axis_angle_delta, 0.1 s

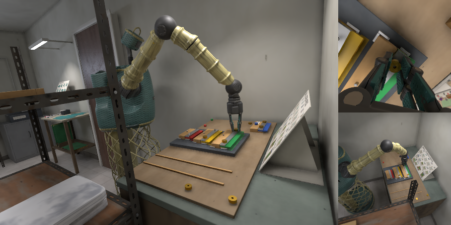R 762 -414 82, 0 0 -100, 99 -14 0, 21. Camera 562 -1425 404, -17 97 -19, 98 15 -12

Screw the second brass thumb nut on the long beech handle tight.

position: 0.0 -0.1 0.1; rotation: 0.00 0.00 -1.00 27.5; gripper: 0.0
